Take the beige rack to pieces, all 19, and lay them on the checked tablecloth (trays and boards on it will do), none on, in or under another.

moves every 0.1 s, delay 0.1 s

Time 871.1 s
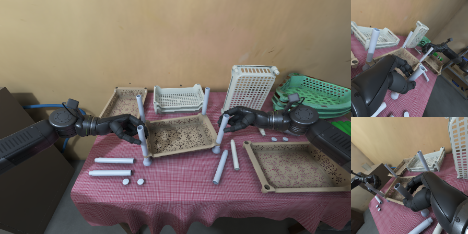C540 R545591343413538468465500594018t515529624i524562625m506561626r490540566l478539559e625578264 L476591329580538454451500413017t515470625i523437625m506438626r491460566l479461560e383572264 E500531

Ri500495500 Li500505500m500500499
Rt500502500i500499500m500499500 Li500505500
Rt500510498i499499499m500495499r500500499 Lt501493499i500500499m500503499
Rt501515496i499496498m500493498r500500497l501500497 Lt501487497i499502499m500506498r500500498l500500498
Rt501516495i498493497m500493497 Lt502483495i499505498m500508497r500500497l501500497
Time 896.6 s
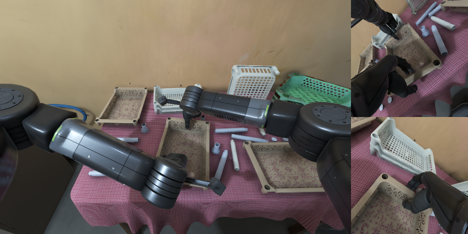C541 R516615372500600500515500599036t515521625i524572625m506571625r490542558l478540554e577554301 L506615307499600500485500401041t515483624i524427626m507427625r490458559l478460554e428543299 E500531

Rr500499505l500500502 Lt500499500r500501505
Rr500500504 Lr500501503l500499503
Rr500500502 Lr500500502l500500502
Rl501500502
hold
hold
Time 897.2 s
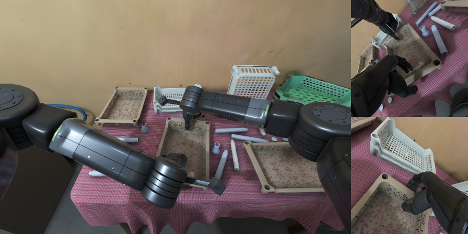C541 R516615372500600500515500599045t515517624i524576625m506576625r490540566l479540559e577554301 L506615307499600500485500401044t515483624i524424626m507423625r490460566l478461560e428543299 E500531

hold
Rl500499501
R499499499 L499499499
hold
L499499499
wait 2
R500494499 L500494499e501494499
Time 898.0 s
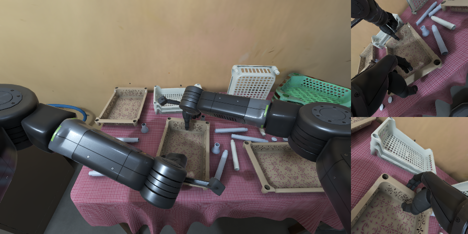C541 R516615372500600500515500599045t515517624i524576625m506576625r490540566l479539560e577554301 L506615307499600500485500401044t515483624i524424626m507423625r490460566l478461560e428543299 E500531

R500488499 L500489499e498490499
R500478499 L500479499e495486498
R501470498500498500500t500498500i500503500m500503500 L498470499500501499500t500502500i500497500m499498500e490483495
R504458495501494500500t500492500i500508500m500509500 L494456501500504499500t500508500i500492500m499492500e481473489
R508450490502490501500t500488500i500512500m500512500 L488448502499508498500t500512500i500488500m500488500e470471482
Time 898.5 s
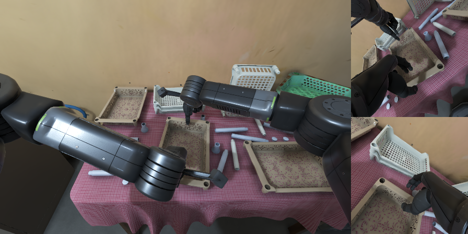C541 R516605372500600500513500599047t515516624i524578625m506578625r490540566l479539560e578549301 L505605307500600500483500401047t515484624i524422626m506422625r490460566l478461560e426537297 E500531

R514447485503486501500 L481442504498511497500t500510500
R518447481503483502500m500505500 L474440506498512497500
R520448479503482502500 L470440509500513497500i500498500
R521451478504482502500e538484478 L468442510500514496500
R522454477504482502500 L468445510500514496500
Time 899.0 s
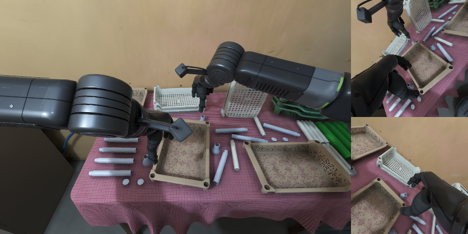C540 R525578364496600506485494599069t514505625i524589625m506589625r490540566l479539560e595539294 L493574311505600498463500407069t515495624i524411626m507411625r490460566l478461560e404525284 E500531

R523455476503481502500 L467447510501513496500
R524456476503481502500 L467449510502513497500e475500474
R525456476503481502500 L466448511503514497500
R526454474503481502500 L465446512504515496500
R527453472503480502500 L463446512505515496500
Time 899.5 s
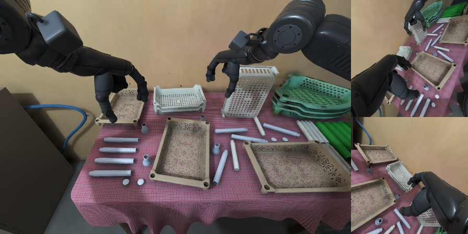C540 R538554352490599510453486587070t514505625i524589625m506589625r490540566l479539560e613534282 L475546317512599499441506419070t515496624i524411626m507411625r490460566l478461560e388526268 E500531

R529449471504479502500 L461446511506515497500
R531447471504479502500e515494482 L460446510506515497500
R531447470503479502500e510491485 L461448509507515497500e500496497
R530446470503480503500e505490489 L462453508508515497500e504492501
R529448471502482502500e500489495 L466463507507514498500e505493502
